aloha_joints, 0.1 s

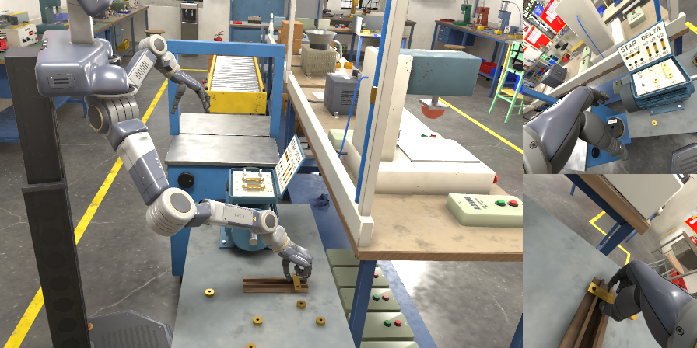R joints 62 51 -100 62 25 -35 51, 564 -385 775, 2 -1 -100, 95 -32 3, 19, tips 15 23 125, 15 71 125, 6 43 74, -10 40 66, -22 39 59. L joints -88 81 51 130 -85 -96 -36, 351 88 1182, 0 0 -100, -100 0 0, 96, tips 15 12 123, 21 -106 124, 4 -106 125, -13 -107 122, -28 -104 102. Torso joints 660. Base. Camera 10 -1350 1631, 36 83 -42, 93 -37 5
[-1.545, 1.421, 0.888, 2.269, -1.487, -1.681, -0.622, 1.00, 0.015, 0.012, 0.123, 0.021, -0.106, 0.124, 0.004, -0.106, 0.125, -0.013, -0.107, 0.122, -0.028, -0.104, 0.102, 1.075, 0.898, -1.747, 1.077, 0.442, -0.613, 0.899, 0.19, 0.015, 0.023, 0.125, 0.015, 0.071, 0.125, 0.006, 0.043, 0.074, -0.010, 0.040, 0.066, -0.022, 0.039, 0.059, 0.660, 0.000, 0.000, 0.000]

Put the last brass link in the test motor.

[-1.545, 1.422, 0.886, 2.269, -1.489, -1.681, -0.622, 1.00, 0.015, 0.012, 0.123, 0.021, -0.106, 0.124, 0.004, -0.106, 0.125, -0.013, -0.107, 0.122, -0.028, -0.104, 0.102, 1.065, 0.889, -1.753, 1.051, 0.431, -0.591, 0.911, 0.14, 0.015, 0.028, 0.124, 0.015, 0.067, 0.125, 0.006, 0.044, 0.075, -0.010, 0.040, 0.066, -0.021, 0.039, 0.059, 0.660, 0.000, 0.000, 0.000]
